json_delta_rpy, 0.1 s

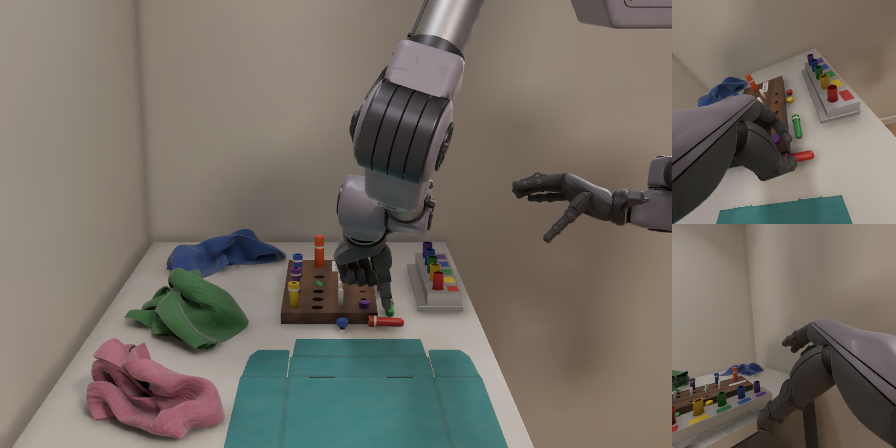R 489 61 131, -6 89 -44, 70 35 62, 96, tips 15 -12 123, 26 105 124, 5 106 125, -16 106 122, -40 102 103. L 247 347 53, 10 -23 -97, -97 -24 -4, 10, tips 15 -29 124, 22 -64 125, 5 -43 74, -11 -40 66, -27 -38 59. Base. Camera -1129 424 533, 97 0 -25, 0 -100 0

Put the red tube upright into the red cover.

{"left": {"position": {"x": 0.6, "y": -1.4, "z": -4.6}, "rotation": {"roll": 0.0, "pitch": 0.0, "yaw": 0.3}}}
